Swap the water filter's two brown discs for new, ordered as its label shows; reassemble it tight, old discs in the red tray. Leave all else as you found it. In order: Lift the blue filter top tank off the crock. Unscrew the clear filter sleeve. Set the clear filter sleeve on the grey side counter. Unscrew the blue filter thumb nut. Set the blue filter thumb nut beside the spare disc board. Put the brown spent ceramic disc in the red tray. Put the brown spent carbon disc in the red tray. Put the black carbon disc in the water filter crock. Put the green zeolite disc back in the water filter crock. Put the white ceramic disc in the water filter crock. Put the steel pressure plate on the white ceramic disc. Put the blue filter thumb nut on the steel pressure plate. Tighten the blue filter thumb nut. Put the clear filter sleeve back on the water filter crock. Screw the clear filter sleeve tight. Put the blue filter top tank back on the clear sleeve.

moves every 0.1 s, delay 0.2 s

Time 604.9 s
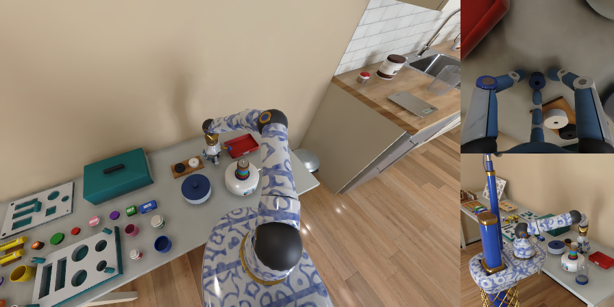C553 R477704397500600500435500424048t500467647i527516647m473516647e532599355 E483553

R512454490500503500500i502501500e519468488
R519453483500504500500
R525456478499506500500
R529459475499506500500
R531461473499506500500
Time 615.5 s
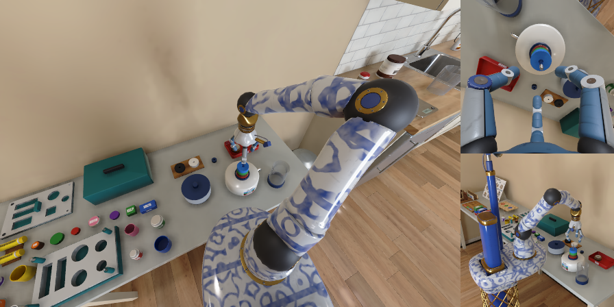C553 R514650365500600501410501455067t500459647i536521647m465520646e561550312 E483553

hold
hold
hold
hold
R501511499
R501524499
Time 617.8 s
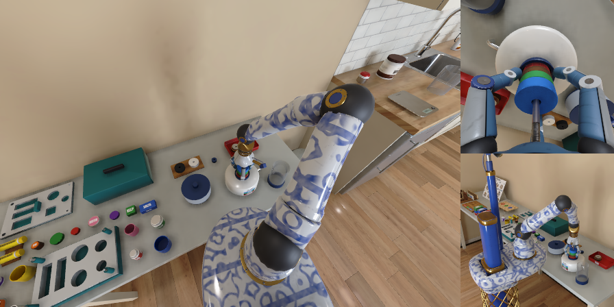C553 R514681363500600500411500455058t500464647i532519647m468519647e560561327 E483553

Rt500499500i496497500m499500500
Ri496498500m499500500
Rt500504499i497499499m504498499
Rt500509497i492496497m510494497
Rt500513496i488493495m515491495
Rt500513497i487492495m515491495
Rt500512497m515491495
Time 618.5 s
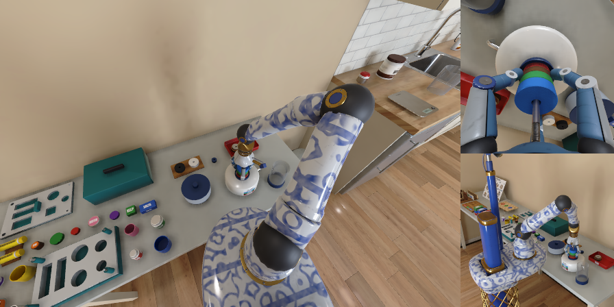C553 R514681363500600500411500455051t500466646i528516646m470518646e560561327 E483553

R500499500
R500496500
R500488500
R500477500
R500463500
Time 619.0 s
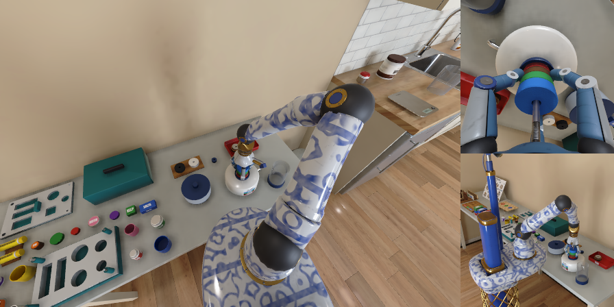C553 R514680363500600500411500455050t500467646i527516646m470518646e560561327 E483553

R500454500e505481474
R500453500
R501456502
R502468508499501500500
R502482517499502500500
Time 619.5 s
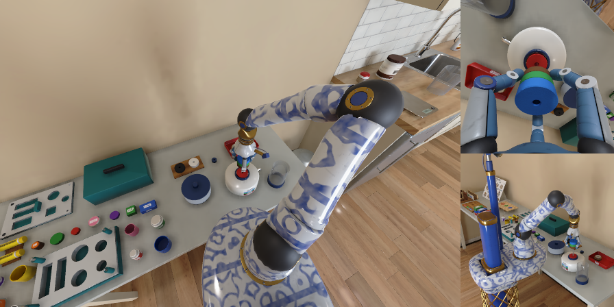C553 R514658363500600501410500455050t500467646i527516646m470518646e561550313 E483553

R504498531499503500500
R506510541500505500500i487494496m514490495
R507519546501506500500
R507523546501506500500e500531535
R507525545501506500500
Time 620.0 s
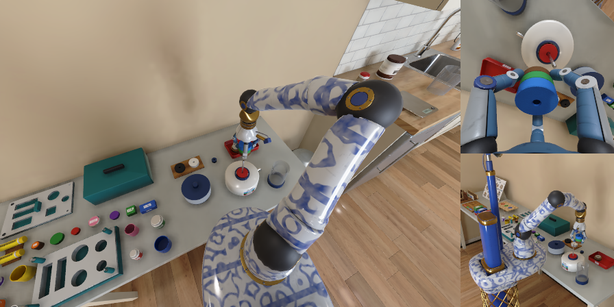C553 R517655378500600499408500461050t500467646i527516646m470518646e561558322 E483553

R507527545501506500500
R506529544501506499500
R506531543501506499500
R506533541502506500500
R506535539502506500500
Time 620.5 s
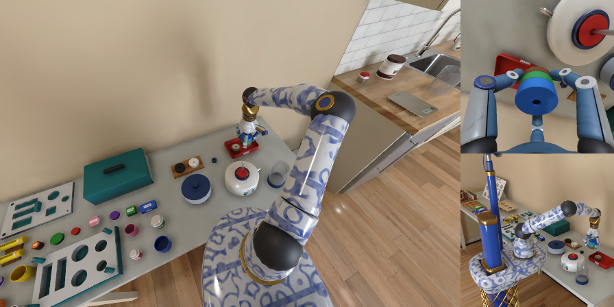C553 R521670402500600498404500472050t500467646i527516646m470518646e558577340 E483553

R506537536501506500500
R504536530501505499500e487541518
R503530520502504499500e491531512
R502522510
R500511504
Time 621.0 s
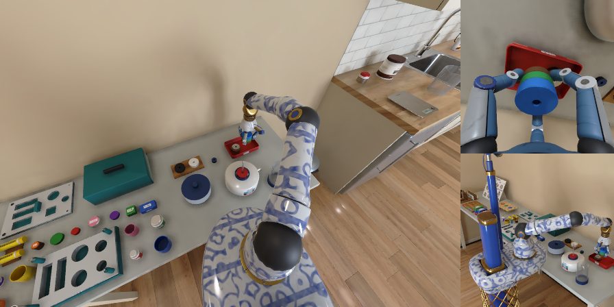C553 R523687419500600498402499481050t500467646i527516646m470518646e552595350 E483553

R500504501
Ri488493496m515491495
hold
hold
R500507499
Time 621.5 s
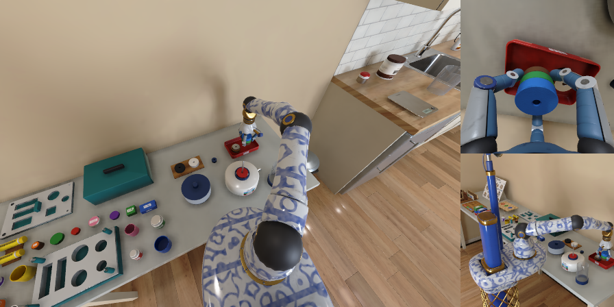C553 R524693422500600500402500482050t500467646i527516646m470518646e550600352 E483553

R499516499
R499520499
R500520500
R500515500
R500509500
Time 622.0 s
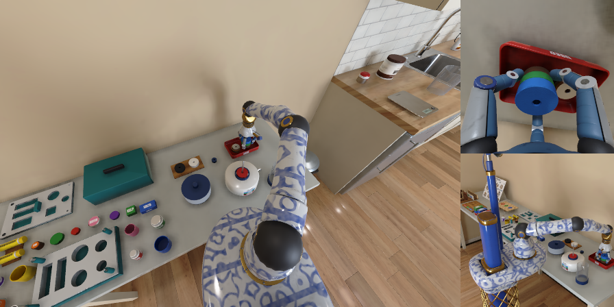C553 R524701422500600500402500482050t500467646i527516646m470518646e550604353 E483553

R500504499
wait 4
R500500500t500506498i494497498m508495498
Rt500499500i499500500m501500500
Ri501500500m499500500
Rt500499500i501501500m499501500
Rt500498500i502501500m498501500
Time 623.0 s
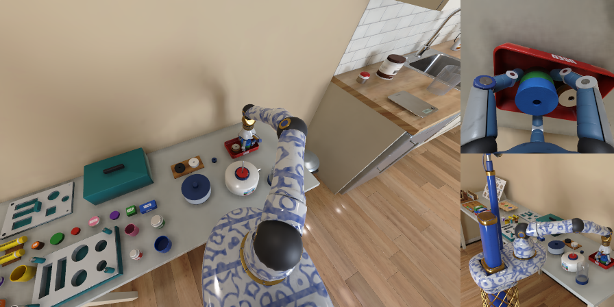C553 R524704422500600500402500482053t500465647i528517646m469519647e549606353 E483553

Rt500497500i502501500m498501500
R500498500t500494500i506504500m495503500
R500495500i506503500m496502500
R500486500m497501500
R500476500
R500464500
R498455499
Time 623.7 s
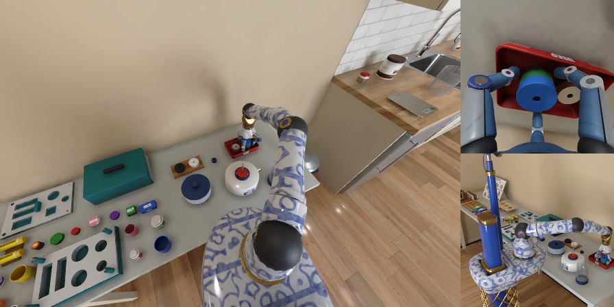C553 R524700421500600500402500482066t500459647i535520646m464521647e550602352 E483553

R489454494499501500500e501473492
R478458490499502500500e497474492
R467467485500502500500e491475494
R458476481500502500500
R454483480499503500500
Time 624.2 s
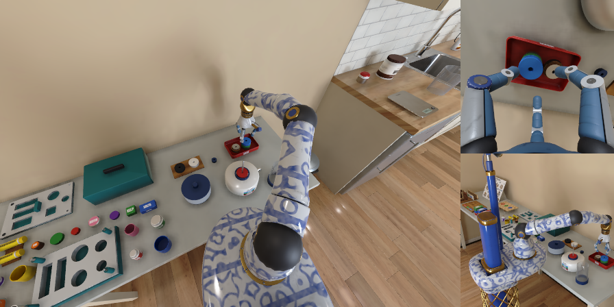C553 R519679419500600500401500484067t500459647i535521646m464521647e550590349 E483553

R453488479499503501500
R452492478499502501500
R452494478499502500500e478493501
R452497479500503500500e477496502
R452500479500503501500
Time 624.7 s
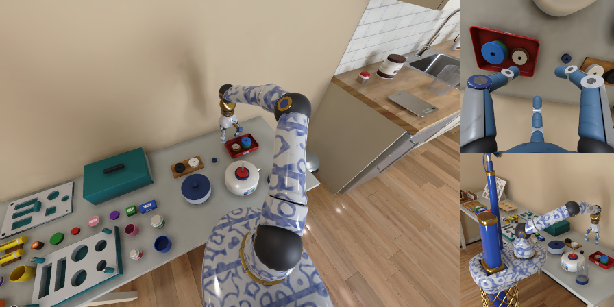C553 R492669408500600500401500489067t500459647i535521646m464521647e537579347 E483553

R452502478499503501500
R452504478499502500500
R452506479500502500500
R453508479500503500500e470508502
R453511479500503501500
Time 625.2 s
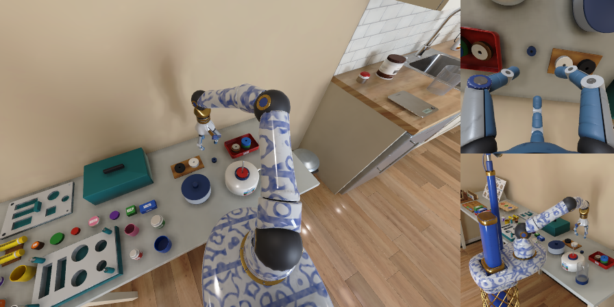C553 R468670397500600500400500494067t500459647i535521646m464521647e525578348 E483553

R454514480500502501500
R455517480500502500500
R457522481500503500500
R462527483500503501500
R469531486500502501500
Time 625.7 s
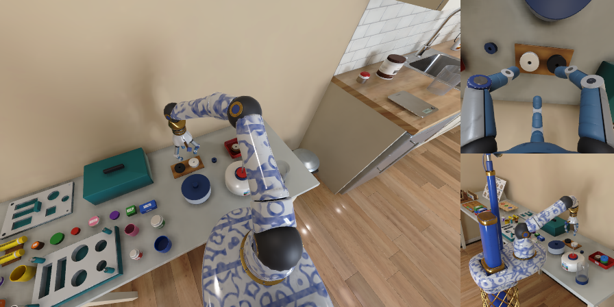C553 R440678385501600500400501499067t500459647i535521646m464521647e503586348 E483553

R482528491
R492521496e493515502
R498511499
hold
hold
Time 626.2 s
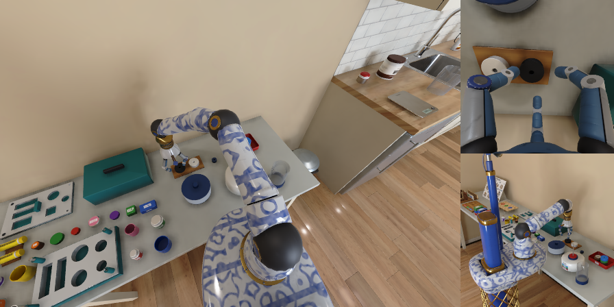C553 R428692380500600500400500502067t500459647i535521646m464521647e494595348 E483553

hold
hold
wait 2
R506510504500513500500
R510520507500524500500
R508523505500519500500
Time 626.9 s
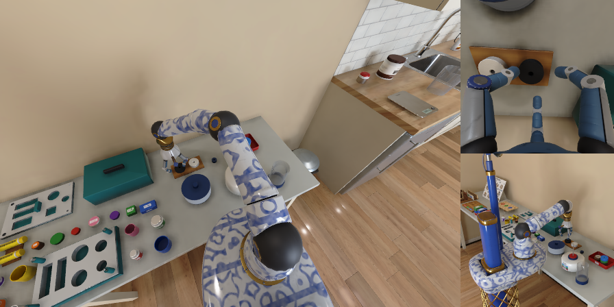C553 R428693380500600500400500502067t500459647i535521646m464521647e494595348 E483553

R503521501
R500513499
hold
hold
hold
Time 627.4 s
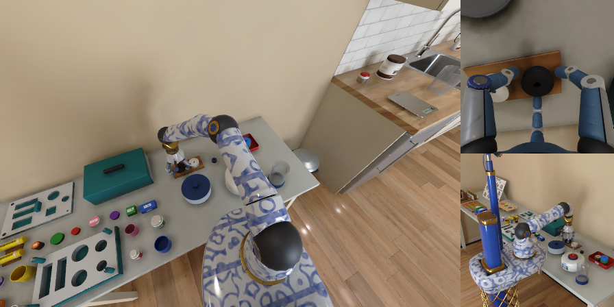C553 R431703382500600500403500526067t500459647i535521646m464521647e493600348 E483553

hold
Rt500505500i496498500m504497500
hold
Rt500505500i496498500m504497500
Rt500505500i496498500m505498500
Rt500505500i496498500m505498500
Rt500505500i496498500m505498500
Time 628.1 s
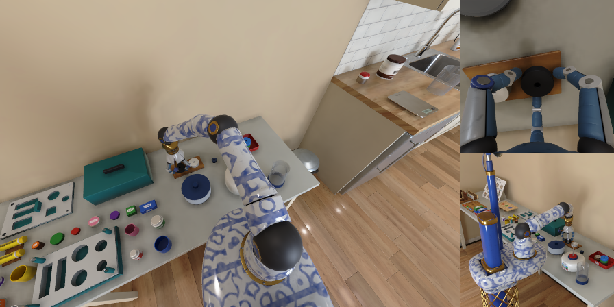C553 R431703382500600500403500525058t500463647i532519646m467519647e493600348 E483553

Rt500501500i496498500m500499500
Rt500503499i497498499m504497499
Rt500507498i492495498m510494497
Rt500512496i487492495m515491494
hold
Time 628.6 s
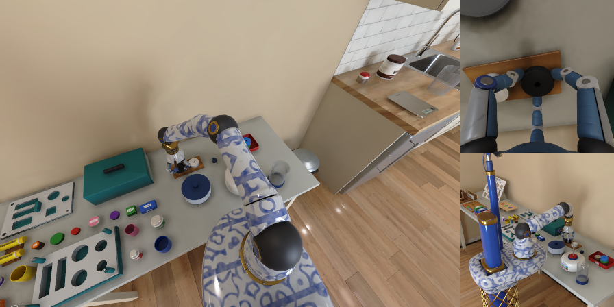C553 R431703382500600500403500525052t500467647i529517647m470517647e493600348 E483553

R500499500
R501493500i487493495m513492495
R502483500
R508472498
R518464496e523470500
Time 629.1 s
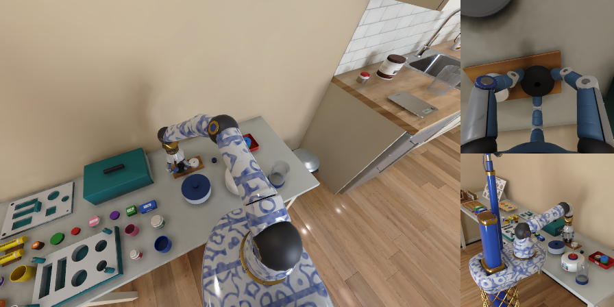C553 R431702382500600500403500525049t500468646i529516646m472517646e494599348 E483553

R529463494
R537465492
R540468491
R543471490
R544473490
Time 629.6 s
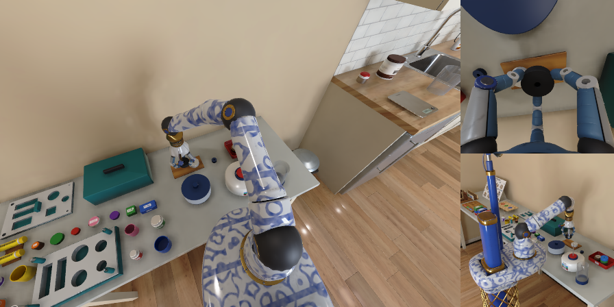C553 R445683379499600501403499525049t500468646i529516646m472517646e510578346 E483553

R545474490
R546476490e537474483
R546478491e536476481
R546478490e534477477
R547479490e533478474
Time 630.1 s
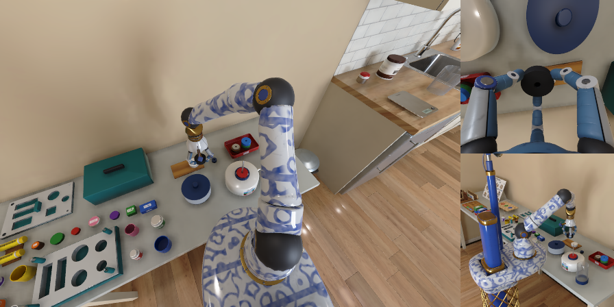C553 R466670374499600501403499525049t500468646i528516646m472517646e526564339 E483553

R547481490e531479472
R548482490e529480470
R548483490e527482469
R549484489e525484467
R545488490e521488470
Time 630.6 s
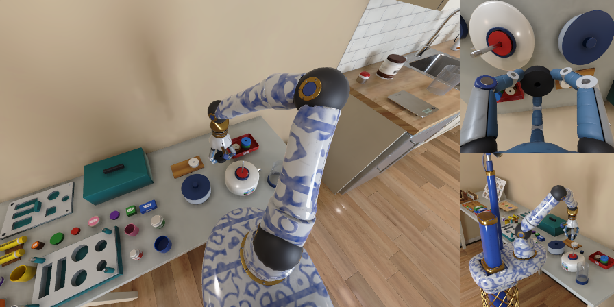C553 R492659368499600501403499525049t500468646i528516646m472517646e544551324 E483553

R538494492e515492477
R526500495e510496486
R513505497500501499500e505500497
R504505499e502502502
Re500501502
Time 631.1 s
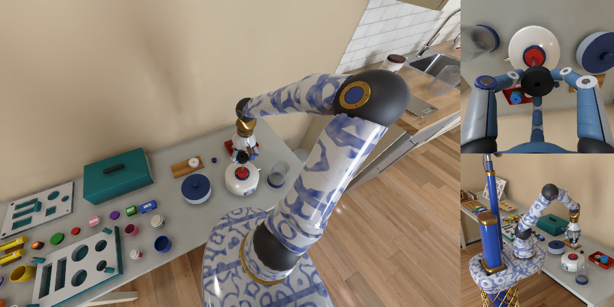C553 R514654363499600500403499526049t500468646i528516646m472517646e554545310 E483553

hold
R500500500
hold
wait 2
R500501500
R500503500
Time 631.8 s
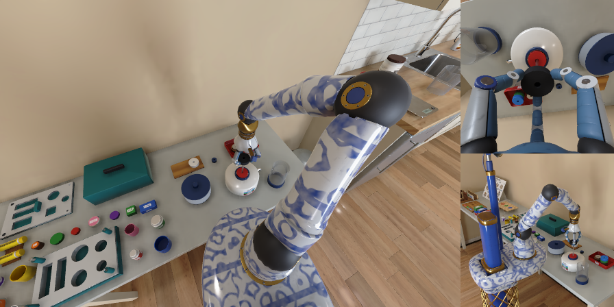C553 R514655363500600500403500526049t500468646i528516646m472517646e555546310 E483553

R500504500
R500504500
R500504500
R500505499
R500504499
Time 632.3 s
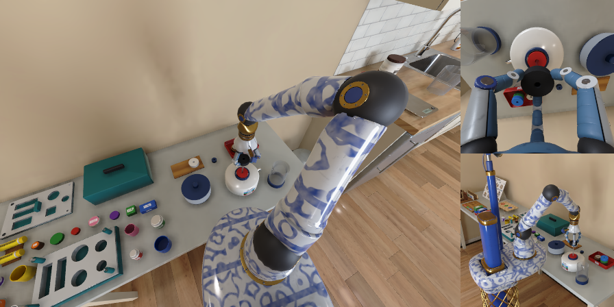C553 R514657363500600500403500526049t500468646i528516646m472517646e555546311 E483553

hold
R500500500
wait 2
R500510500
R500522500
R500529500
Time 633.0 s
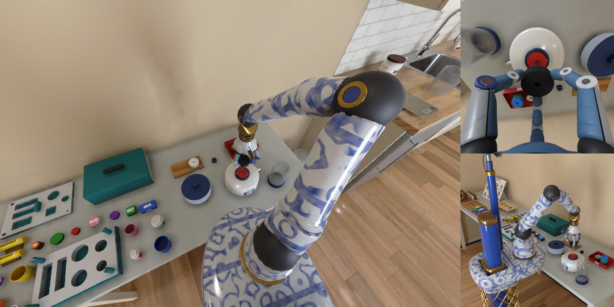C553 R514659363500600500403500526049t500468646i528516646m472516646e555547312 E483553

R500532499
R500533499
R500531499
R499522499500500500500
R500513499
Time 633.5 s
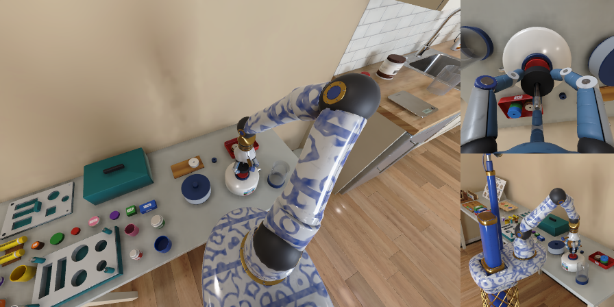C553 R514674363500600500403500526049t500468646i528517646m471516646e554553322 E483553

R500506499
hold
hold
hold
hold
Rt500506498i494496498m507496498
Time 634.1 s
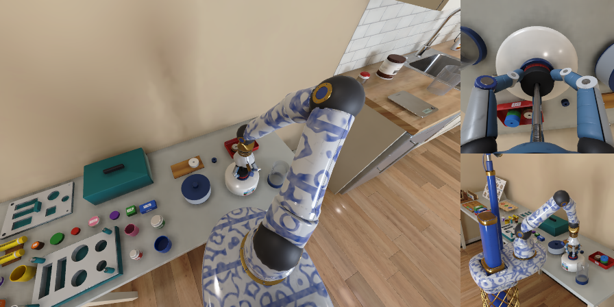C553 R514681363500600500403500526050t500468646i528517646m470516646e552557327 E483553

Rt500501500i499500500m501500500
R500499500t500499500i501500500m499500500
Rt500498500i502501500m499501500
Rt500498500i502501500m499501500
Rt500497500i502501500m498501500
R500498500t500494500i505503500m495503500
R500495500t500494500i505502500m496503500
R500487500e506495492
R500477500i503501501
R501464500t500499500
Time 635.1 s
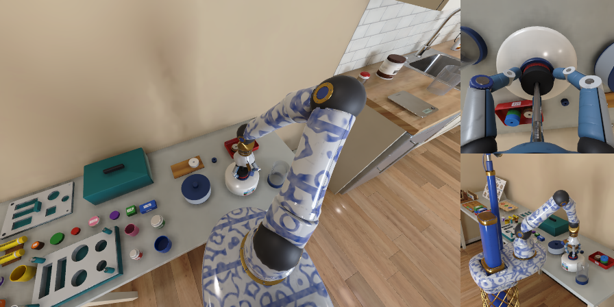C553 R514680363500600500403500526063t500461647i533520646m465519647e553556326 E483553

R500454500
R500449500
R501449503
R502455512499498500500e503492482
R503465524499497500500
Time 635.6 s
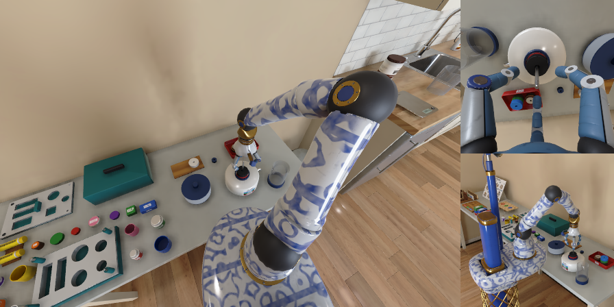C553 R514660363500600500403500526067t500459646i536521647m465520647e554547313 E483553

R506480538500496500500
R507495548500495500500
R508508552500495500500
R508516551500495500500
R507522548501495500500
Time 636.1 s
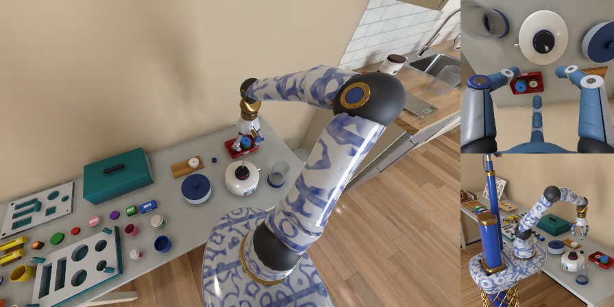C553 R517645381500600499402500519067t500459646i536521647m465520647e557553319 E483553

R507527547502496500500e500537536
R507531545502496500500e498539534
R506534542501495500500e494539532
R505537539501495499500e491539529
R505540535502495499500e490540526
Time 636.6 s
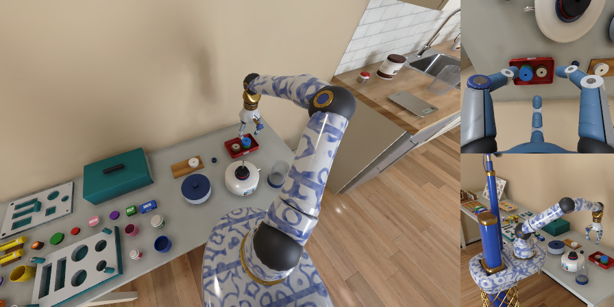C553 R521658406499600499401499511067t500459646i536521647m465520647e556573339 E483553

R505543529502496500500
R504543522501496500500
R502536513
R501526506
R500513502
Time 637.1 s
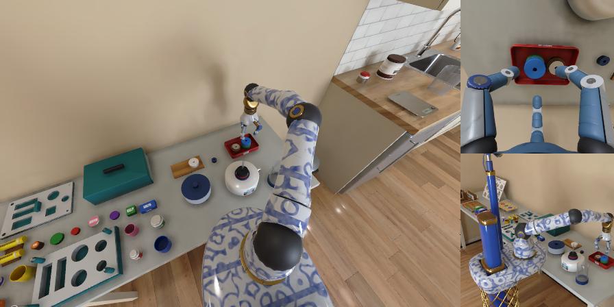C553 R524678420499600499400499503067t500459646i536521647m465520647e551590349 E483553

hold
hold
hold
hold
R500509499
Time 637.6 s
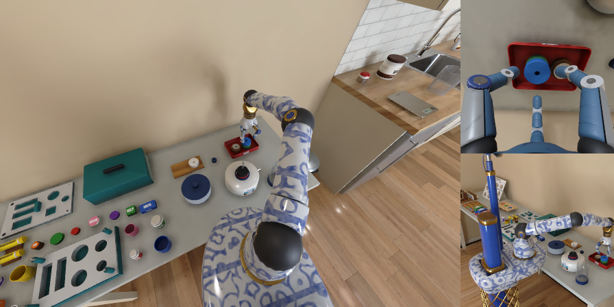C553 R524685422500600499400500502067t500459646i536521647m465520647e550595350 E483553

R500518498
R500525499501499500500
R500527499
R500523499500500500500
R499517500
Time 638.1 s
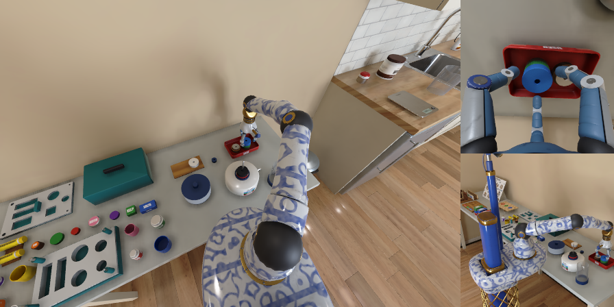C553 R524693421500600500400500502067t500459646i536521647m465520647e550598351 E483553

R499508500
R500502500
R501500500
hold
hold
hold
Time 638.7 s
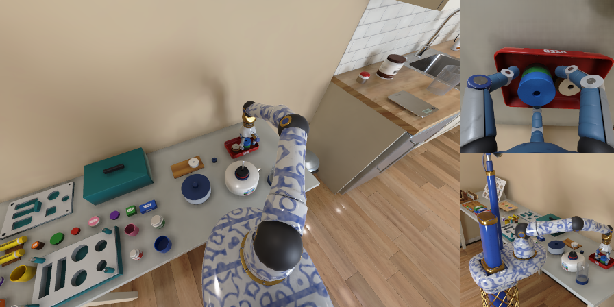C553 R524699421500600500400500502067t500459646i536521647m465520647e549602352 E483553

Rt500505500i495497500m504498500
hold
Rt500505500m504498500
Rt500505500i495497500m504497500
Rt500505500i495497500m504497500
Rt500505500i495497500m504497500
Rt500499500i495497500m500501500
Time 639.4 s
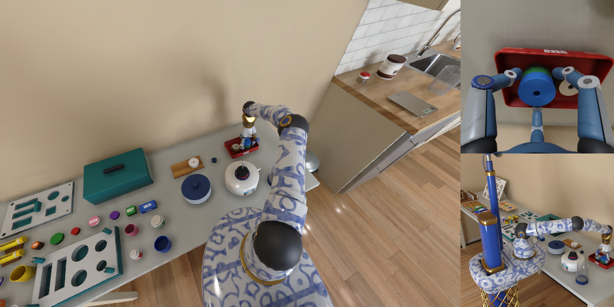C553 R524699421500600500400500502056t500465646i531518647m469518647e549602352 E483553

Rt500504499i495497498m505497498
Rt500508498i490494496m511494497
Rt500513496i486492494m516491494
R500499500m515491495
hold
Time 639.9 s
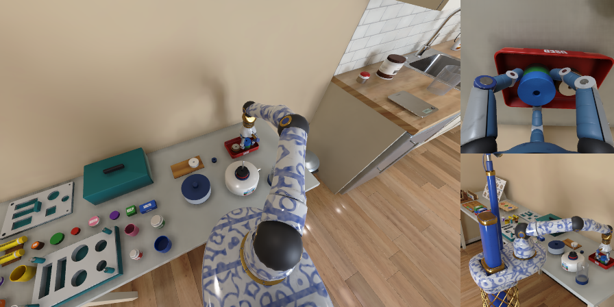C553 R524699421500600500400500502050t500467647i527516647m470517646e549602352 E483553

R500493500e503497498
R500483500e504492497
R499471495e506480494
R498461487e509467489
R497458478e512461484
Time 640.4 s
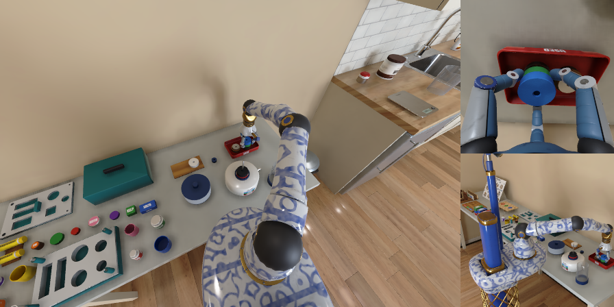C553 R524696421500600500400500502049t500467646i527516646m471517646e550601352 E483553

R495460469e513459480
R495463463e513459477
R494466460e511460475
R494469458e508462474
R493471456e506464472
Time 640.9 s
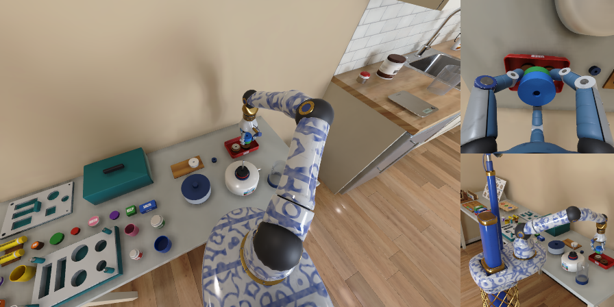C553 R522675409500600501400500502049t500468646i527516646m471517646e556580342 E483553

R493473455e504466470
R493476455e502468469
R493478454e500470468
R493480452i486493495m513490495e498471466
R493485455e496475468
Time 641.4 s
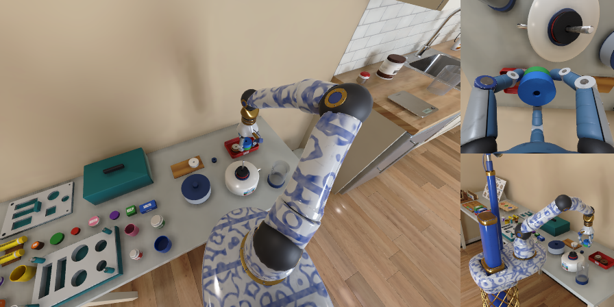C553 R518659383500600501400500502049t500468646i527516646m471517646e559556322 E483553

R494491462e496481475
R496498474e497490485
R498504487e499498497
R499506496499500500500e500502503
hold
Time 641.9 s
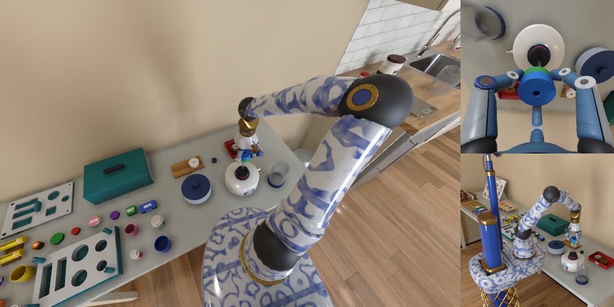C553 R515654364500600501400500502049t500467646i527516646m470516646e557547311 E483553

hold
hold
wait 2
R500499499
hold
R499501499
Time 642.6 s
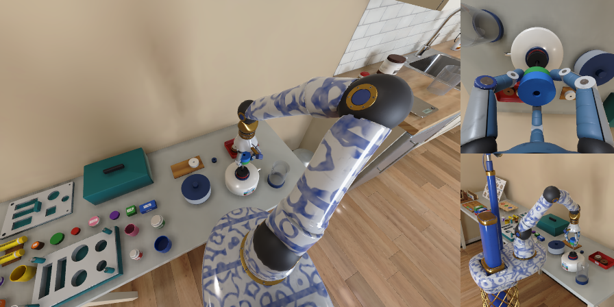C553 R514656363500600500400500502049t500467646i527516646m470516646e557548311 E483553

R499503499
R500504499
R500505500
R500505500i488492495m514491495
R500504500
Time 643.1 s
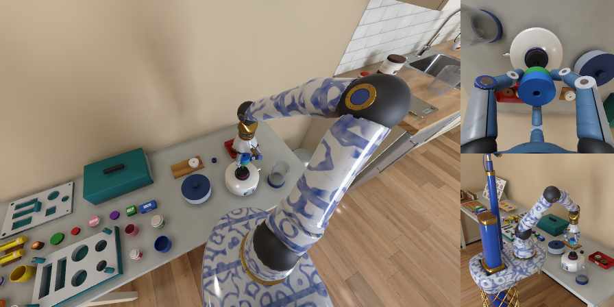C553 R514657363500600500400500502049t500467646i527516646m470516646e557548312 E483553

R500503500
hold
hold
hold
R500508499
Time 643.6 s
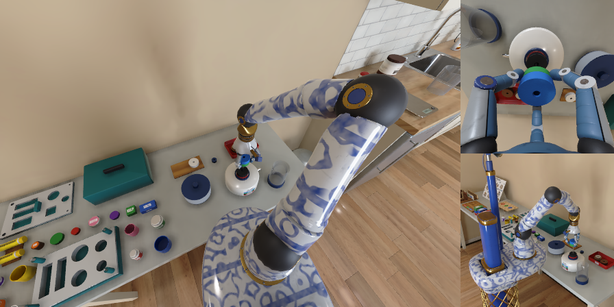C553 R514659363500600500400500502049t500467646i527516646m471516646e557548313 E483553

R500518500
R500524500
R500527500
R500527499
R500524499
